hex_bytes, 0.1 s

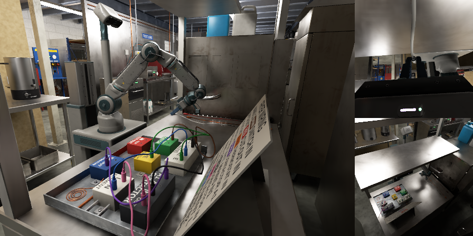R -25 305 1174, -71 65 26, -35 0 -94, 11. Base. Camera 356, 0 28 96, 100 -1 0

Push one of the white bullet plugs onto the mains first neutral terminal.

80790B76A80E89D7FFFFF800800800
